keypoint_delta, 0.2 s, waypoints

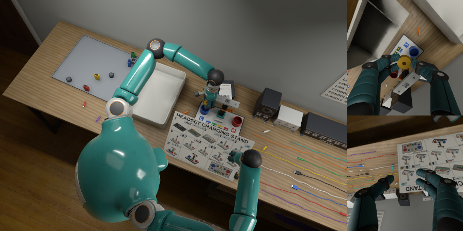R 363 1163 310, 13 97 21, -87 1 49, 47, tips 0 -33 146, 12 31 146, -12 31 146. L 238 1224 640, 0 100 1, -23 -1 97, 21, tips 0 19 145, 12 -19 146, -12 -19 146. Base. Camera 1492, 5 91 42, 100 -6 0

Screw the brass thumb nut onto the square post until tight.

R500500500t500500500i500500500m500500500 L521499507502500485497500515t500485494i500514495m500512496 B500500500
